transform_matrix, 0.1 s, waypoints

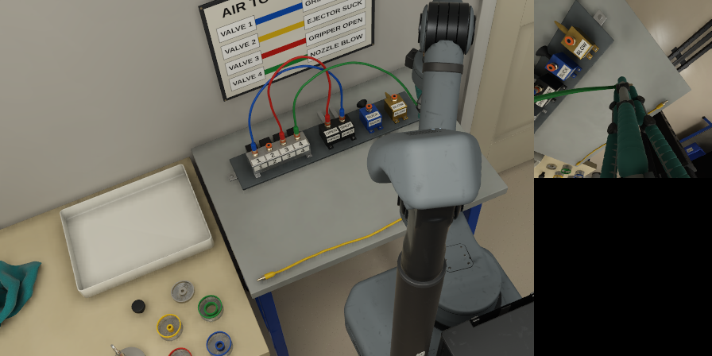R 578 -237 124, 9 -1 -100, -3 -100 1, 15. Base. Camera -339 367 1403, 57 -11 -81, -35 -93 -13
matrix: 0.996 -0.027 0.088 0.578 -0.026 -1.000 -0.009 -0.237 0.088 0.006 -0.996 0.124; gripper: 0.015
base: 0.000 0.000 0.000

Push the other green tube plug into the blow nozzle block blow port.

matrix: 0.952 -0.031 0.303 0.606 -0.065 -0.992 0.105 -0.230 0.298 -0.119 -0.947 0.135; gripper: 0.006
